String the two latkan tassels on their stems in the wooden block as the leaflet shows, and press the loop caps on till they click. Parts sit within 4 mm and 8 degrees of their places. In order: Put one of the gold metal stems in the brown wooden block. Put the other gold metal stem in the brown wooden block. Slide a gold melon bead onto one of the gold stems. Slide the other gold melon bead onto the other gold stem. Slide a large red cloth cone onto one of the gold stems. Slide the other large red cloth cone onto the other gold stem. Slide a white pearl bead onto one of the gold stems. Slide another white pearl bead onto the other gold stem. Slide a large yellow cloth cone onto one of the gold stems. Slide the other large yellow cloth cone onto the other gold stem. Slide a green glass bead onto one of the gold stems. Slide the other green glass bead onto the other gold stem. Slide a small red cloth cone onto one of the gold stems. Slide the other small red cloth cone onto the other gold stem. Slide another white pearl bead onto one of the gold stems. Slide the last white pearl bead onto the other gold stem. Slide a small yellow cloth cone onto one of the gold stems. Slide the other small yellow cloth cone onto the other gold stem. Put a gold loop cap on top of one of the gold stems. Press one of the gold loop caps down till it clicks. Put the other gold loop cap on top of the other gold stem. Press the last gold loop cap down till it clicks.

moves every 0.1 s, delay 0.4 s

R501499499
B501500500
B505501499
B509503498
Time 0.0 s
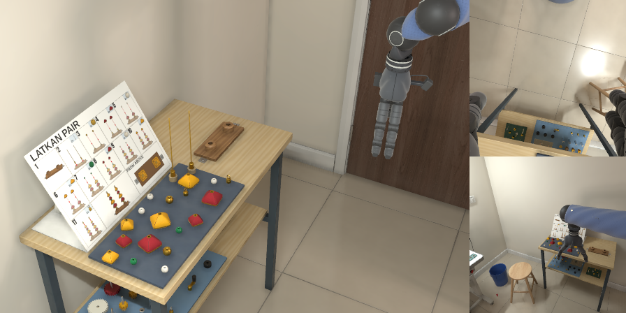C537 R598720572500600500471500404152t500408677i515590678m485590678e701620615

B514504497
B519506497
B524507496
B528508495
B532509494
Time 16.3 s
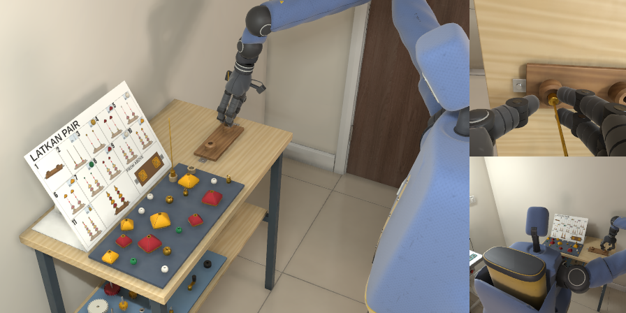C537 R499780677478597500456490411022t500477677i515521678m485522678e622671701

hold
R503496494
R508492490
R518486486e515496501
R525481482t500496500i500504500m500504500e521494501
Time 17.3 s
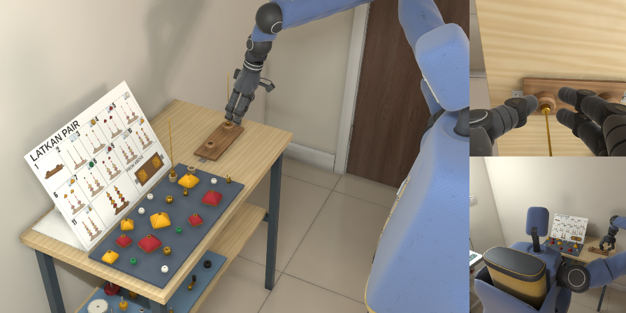C537 R507774670477597500456490411026t500475677i515523678m485524678e628669701

R466502454500502502500e454494486
R468501454500502503500e456495485
R468501455500502503500e456496483
R468502455e455497481
R466502454500501503500e455498479
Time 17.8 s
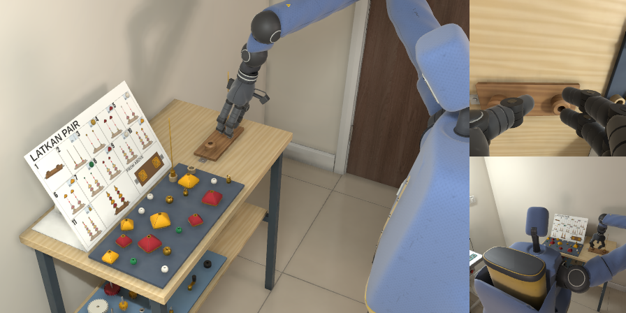C537 R498772648475597501454489412034t500471677i515528678m485528678e616663696

R467502455500502503500e456499477
R469502456500502503500e457500476
R471501460500501503500e462500477
R476501466500501502500
R483500475500501502500
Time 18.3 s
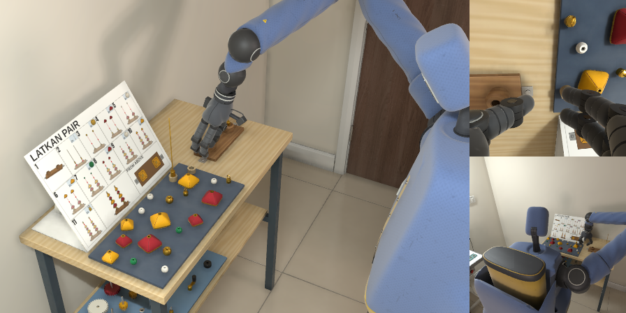C537 R480774624471596503452488413034t500471677i515528678m485528678e590659686

R490499483
R496499493
R499499497
hold
hold
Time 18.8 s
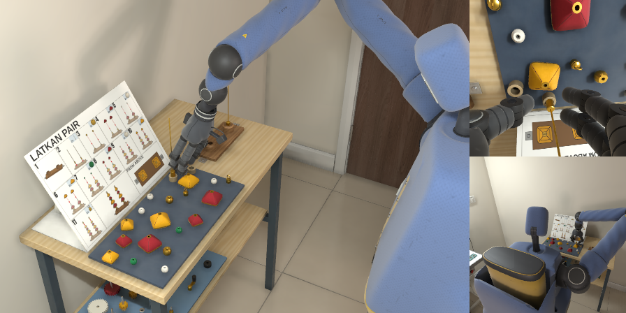C537 R467775607469595504450487415034t500471677i515528678m485528678e571658673

R498502501t500505500i500495500m500496500
R494505503m500495500
R490509506t500505500i500495500
R487512508t500503499i500498499m500498500
R486513509t500501500i500499500m500498500e493510500
R487511509m500499500
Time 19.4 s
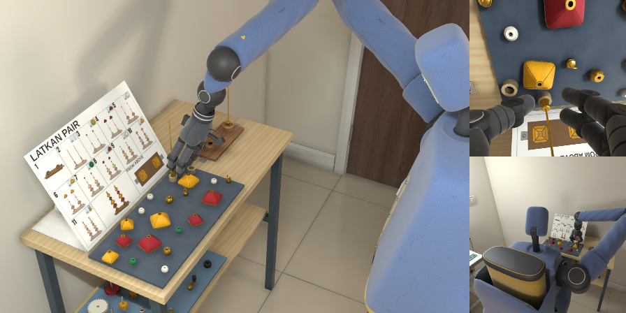C537 R466776607468595504450487415030t500473677i515526678m485526678e569658673

R493508505
R499506502
R501502501
hold
R500499499
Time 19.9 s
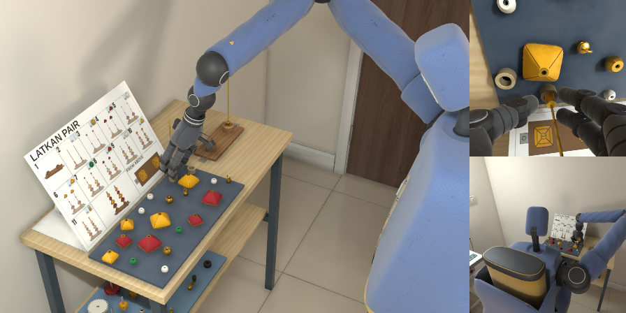C537 R459783611468595504450487415023t500477677i515522678m485522678e566663672

Rt500505500i500495500m500496500
Rt500506500
Rt500506500i500494500m500495500
Rt500506500i500499500m500495500
Rt500506500m500495500
Rt500506500m500495500
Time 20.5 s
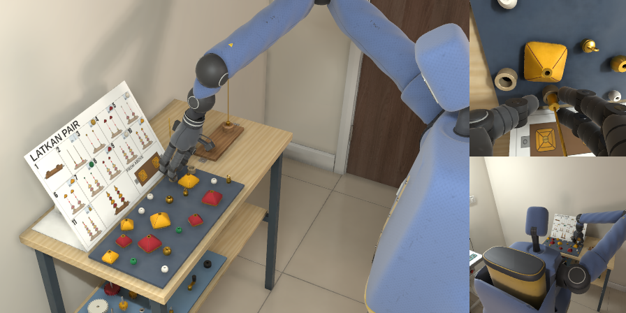C537 R459784612468595504450487415021t500478677i515521678m485522678e565664673

Rt500506500m500495500
Rm500495500
Rm500495500
Ri500498499m500498500
Rt500504498i500495498m500499499
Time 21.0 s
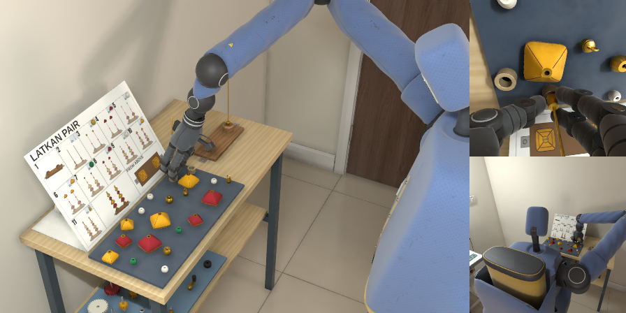C537 R459784612468595504450486415006t500487677i515519679m485514678e565664673

Rt500507497i500493498m500497498
Rt500508496i500492497
Rt500507497
Rm500497499
Rt500505498m500498499
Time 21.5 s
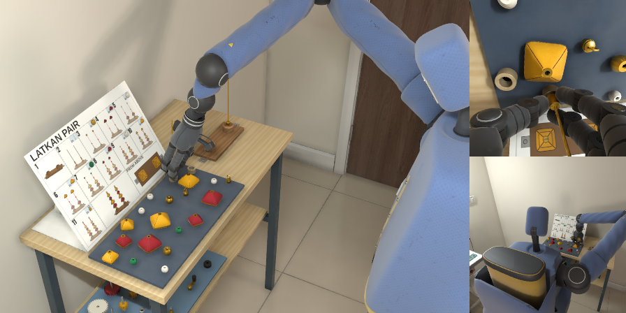C537 R459784612468595504450486415001t500491677i515519679m485510678e565664673

Rt500504498i500493498
hold
Rm500499500
R501498499
R501494499
R501488499
R501482500
R503480503
R512483516500499500500e520494511
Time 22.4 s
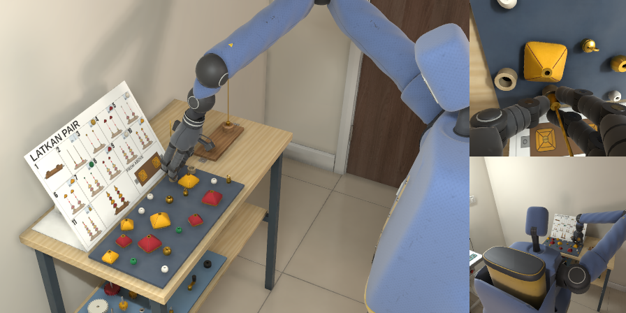C537 R459784612468595504450486415000t500492676i515519679m485510678e565664673

R521489532500497500500e533497522
R527492542500497500500e542502529
R530494546500497500500e545506530
R530495546500497499500e546507528
R529494545500497499500e546507526
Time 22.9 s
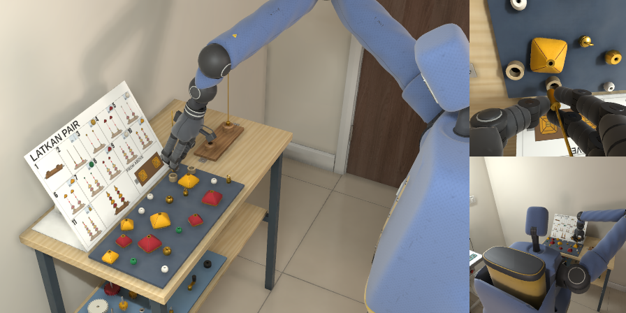C537 R461777615468595504450487414000t500492676i515517678m485510678e571661675

R527495541501497500500t500505498i500496498m500497498e542507522
R523495534501498500500e535507517
R516496525e525506512
R509498514500499499500e514505507
R504498506
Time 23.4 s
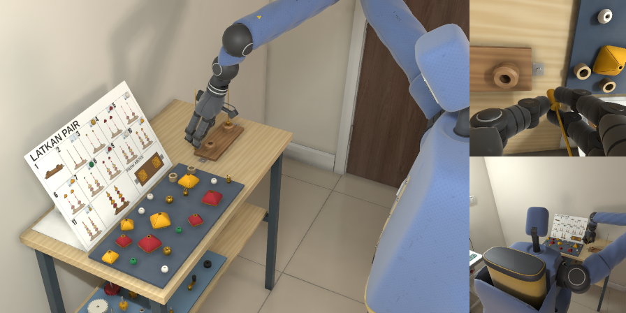C537 R476774639468595501455486412000t500492676i515517678m485510678e595662689

hold
hold
hold
R503502498
R506506497
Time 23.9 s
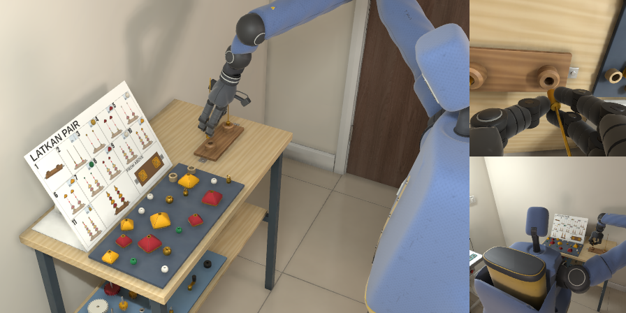C537 R484773651468595500458486410000t500492676i515517678m485509677e607664695

R505509497
R503509498
R502509498
R501507498
R500505498
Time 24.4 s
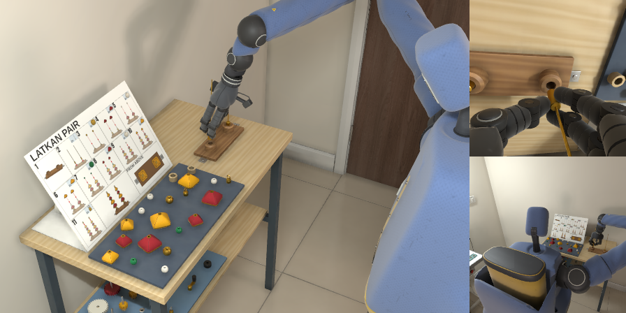C537 R485775651468595501458487410000t500492676i515517678m485509677e608665695

R500504499
R500502499
hold
hold
hold
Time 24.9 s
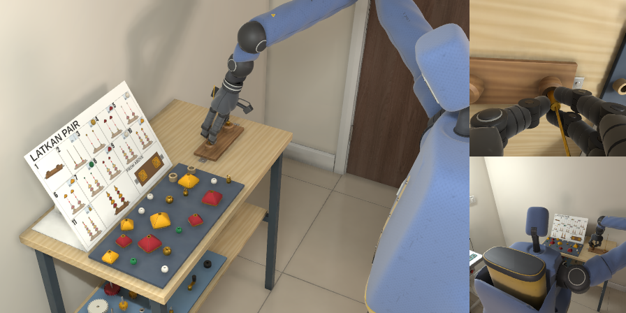C537 R486780650468595501458487410000t500492676i515517678m485509677e607667696

R501499499t500502499i500498500m500499500
Rt500501500i500499500m500499500
Rt500498500i500501500m500502500
Rt500497500i500503500m500503500
Rt500496500i500504500m500505500
Rt500489500i500509500m500509500
Rt500488500i500509500m500512501
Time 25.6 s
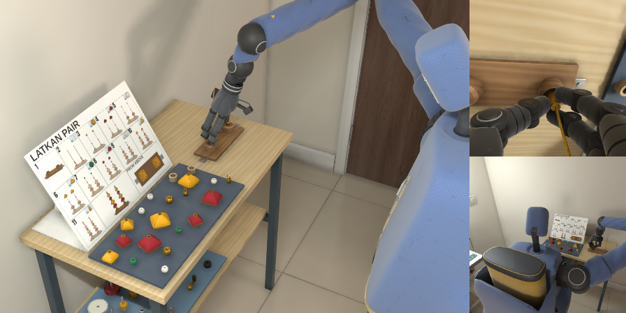C537 R486780651468595501458487410000t500492676i515517678m485509677e607668696

Ri500505500
Ri500499500m500504501
Ri500495500
Ri500495500m500499500
hold
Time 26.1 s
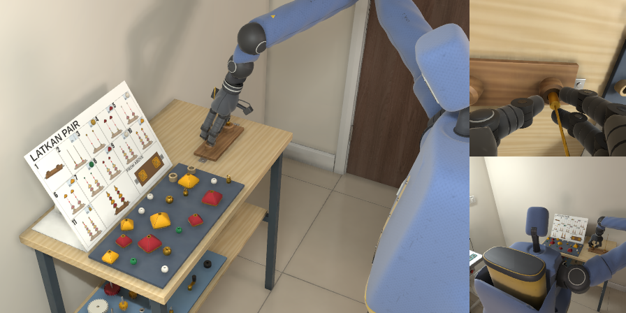C537 R486780651468595501458487410018t500482676i515526678m485518677e607668696

hold
hold
hold
hold
R503496495t500497500i500502500m500502500
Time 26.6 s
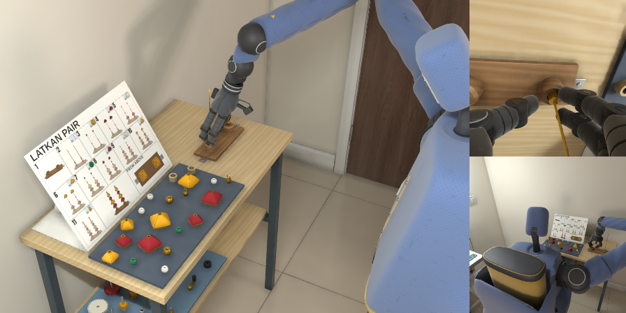C537 R486780651468595501458487410022t500477676i515522678m485522678e607668696

R507493491e503495499
R515487487
R522482483
R525480475500500498500
R519481467500500497500
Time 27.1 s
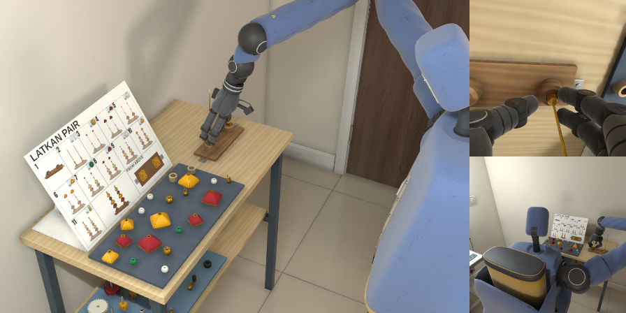C537 R486780650468595501458487410023t500477676i515522678m485522678e607668696

R499490460500500495500e471483483
R479499457499501493500e449484474
R468504455499501492500e438489469
R468506456500500492500e439494468
R469505458500500493500e443497466
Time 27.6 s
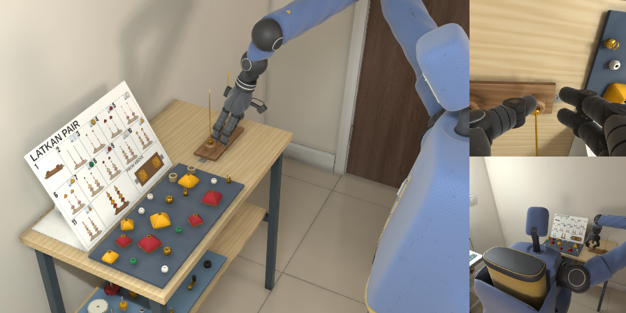C537 R496772639469595501458487410027t500474676i515524678m485524678e610662695

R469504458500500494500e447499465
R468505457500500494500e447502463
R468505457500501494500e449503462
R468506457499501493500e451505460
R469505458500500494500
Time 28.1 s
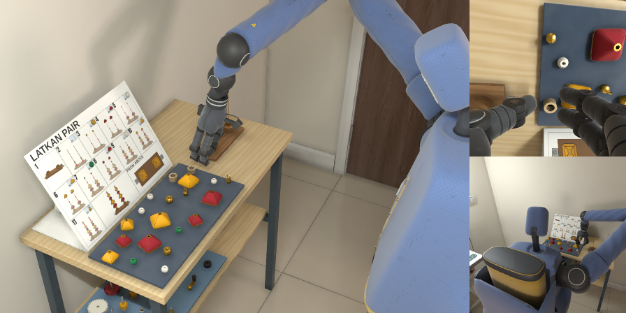C537 R480775615483599501455493411027t500474676i515524678m485524678e581655679

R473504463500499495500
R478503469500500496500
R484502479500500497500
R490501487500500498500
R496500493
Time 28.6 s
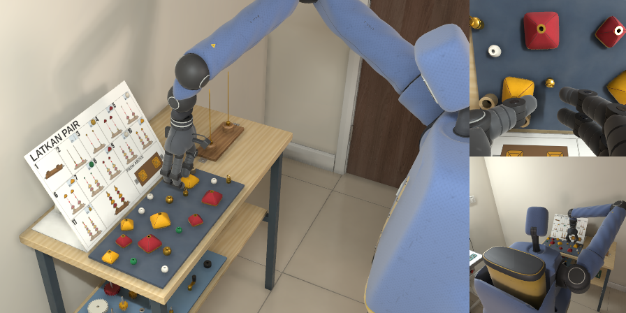C537 R463778593496600501454499411027t500474676i515524678m485524678e553656657

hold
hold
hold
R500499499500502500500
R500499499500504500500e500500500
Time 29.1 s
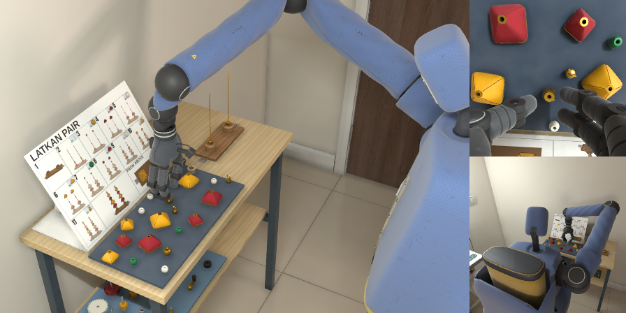C537 R457779585500600500454500411027t500474676i515524678m485524678e542659646

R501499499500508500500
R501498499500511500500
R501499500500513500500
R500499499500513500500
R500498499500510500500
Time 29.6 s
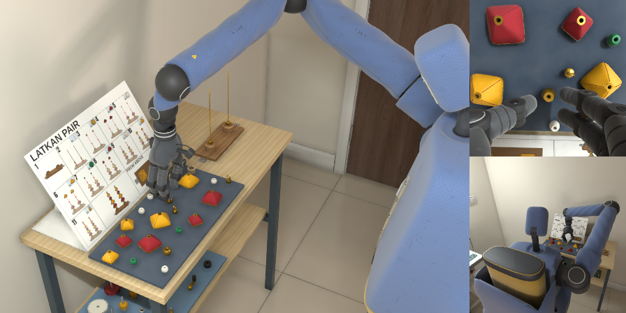C537 R457779585500600500450500413027t500474676i515524678m485524678e542659646

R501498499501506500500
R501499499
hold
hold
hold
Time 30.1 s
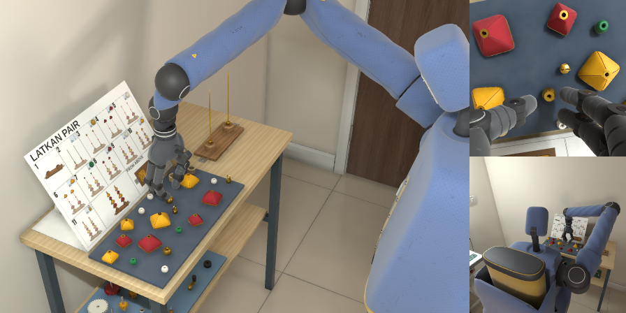C537 R457779585500600500434500424027t500474676i515524678m485524678e542661647

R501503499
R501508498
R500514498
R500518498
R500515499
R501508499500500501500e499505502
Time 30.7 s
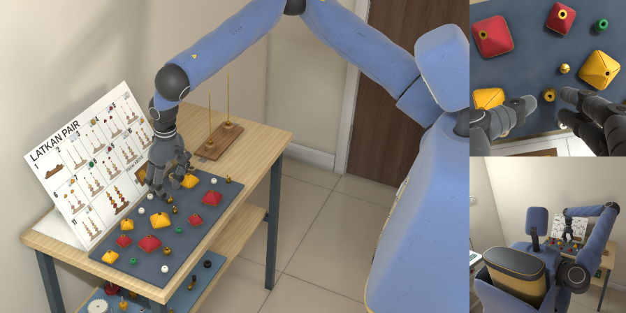C537 R457779586500600500433500426027t500474676i515524678m485524678e542661647

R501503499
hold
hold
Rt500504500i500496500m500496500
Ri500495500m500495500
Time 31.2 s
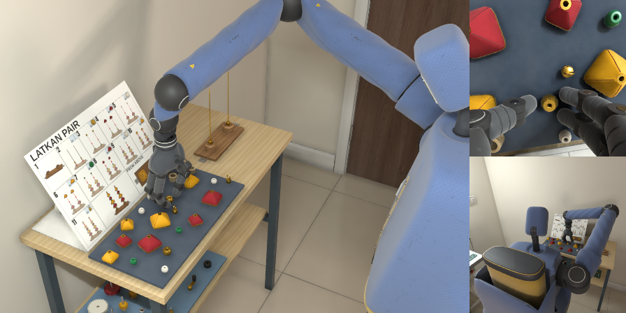C537 R457787585500600500433501426027t500474676i515524678m485524678e540666648

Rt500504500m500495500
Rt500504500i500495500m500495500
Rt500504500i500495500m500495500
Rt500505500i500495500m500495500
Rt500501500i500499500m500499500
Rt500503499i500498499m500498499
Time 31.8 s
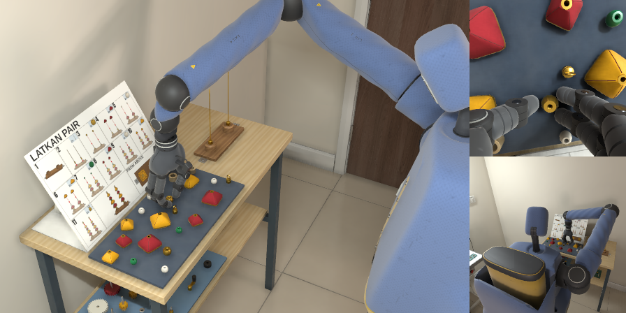C537 R457788585500600500433500426020t500477676i515520678m485520678e540665648

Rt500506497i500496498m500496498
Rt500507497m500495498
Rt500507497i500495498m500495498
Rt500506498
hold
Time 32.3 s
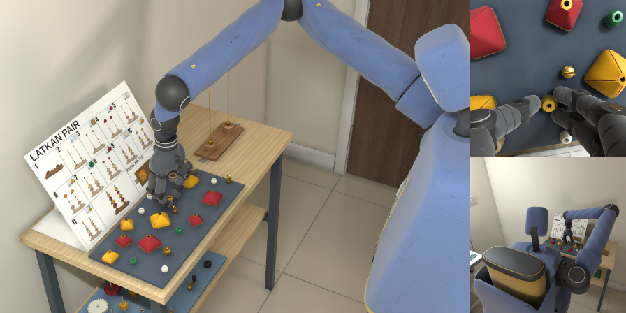C537 R457788585500600501433500426014t500479677i515516678m485516678e540665648

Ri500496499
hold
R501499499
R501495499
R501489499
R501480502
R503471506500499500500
